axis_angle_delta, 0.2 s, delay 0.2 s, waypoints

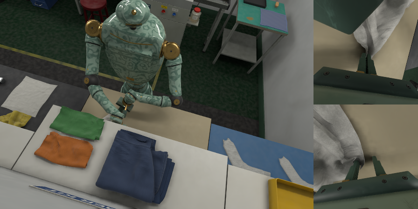R 551 38 17, 29 3 -96, -7 100 1, 39. L 368 -12 25, 22 -40 -89, -15 -91 38, 3. Base. Camera 849 273 1198, -46 -3 -89, -25 96 10

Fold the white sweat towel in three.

right position: 0.0 -0.3 -0.2; rotation: -0.14 -0.92 0.36 0.4; gripper: 3.2
left position: 0.0 0.0 0.0; rotation: 1.00 0.05 -0.04 0.7; gripper: 0.2
base: 0.0 0.0 0.0
